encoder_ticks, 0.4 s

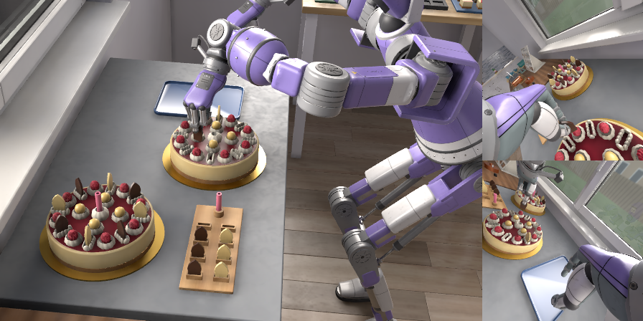R joints 138 65 -84 128 -101 74 -134, 477 -173 973, 0 0 -100, 94 34 0, 25, tips 15 19 125, 15 75 126, 6 43 74, -10 40 66. L joints 136 30 -95 87 65 -105 107, 619 177 945, 0 1 -100, -56 -83 -1, 0, tips 15 -36 124, 17 -52 126, 7 -44 67, -10 -41 60. Torso joints 303. Base. Camera 678 1414 1756, -11 -80 -59, -99 10 4
3613,2792,1092,3509,904,2893,524,25,15,19,125,15,75,126,6,43,74,-10,40,66,3598,2387,969,3035,2786,853,3266,0,15,-36,124,17,-52,126,7,-44,67,-10,-41,60,303,0,0,2048

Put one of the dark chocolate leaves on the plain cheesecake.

3610,2793,1091,3510,901,2890,524,25,15,19,125,15,74,126,6,43,74,-10,40,66,3588,2258,982,2987,2786,883,3233,0,16,-41,123,18,-46,124,7,-44,67,-10,-41,59,304,0,0,2048
